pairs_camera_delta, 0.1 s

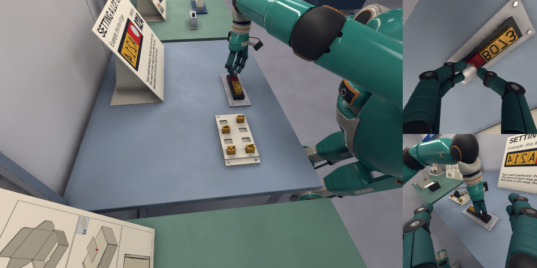R 220 -430 701, -55 76 -33, -77 -31 56, 126, tips 0 -75 146, 12 74 147, -12 74 147. L 128 -245 763, 0 63 78, -63 61 -49, 18, tips 0 21 145, 12 -14 146, -12 -16 146. Base. Camera 495, 0 -64 -77

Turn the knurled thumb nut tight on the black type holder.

R: position x=+0 y=+0 z=+0 | L: position x=-1 y=+0 z=-1 rotation rx=-0.1 ry=+16.3 rz=+19.6 grip=-15 thumb thumb_x=+0 thumb_y=-23 thumb_z=-10 index index_x=+0 index_y=+15 index_z=-6 middle middle_x=+0 middle_y=+18 middle_z=-7 | base forward=+0 left=+0 turn_left=+0.0
